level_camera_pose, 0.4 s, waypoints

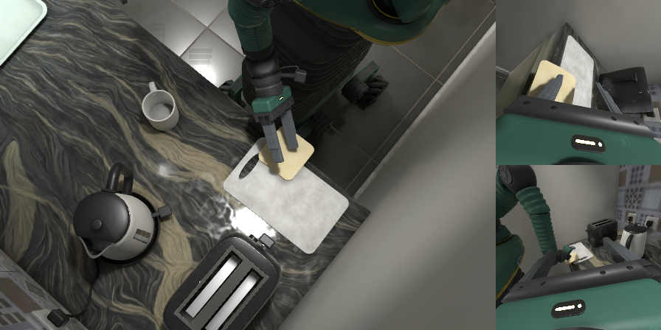R -197 999 574, 52 21 -83, -84 -5 -54, 110. L 89 1281 296, 26 52 -81, -49 -65 -58, 69. Base. Camera 1359, 0 98 20, 100 0 0
R451750393552521417416495446110 L522820324526552419451435442069 B500500500

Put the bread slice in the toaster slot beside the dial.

L532821337533538413460422451069
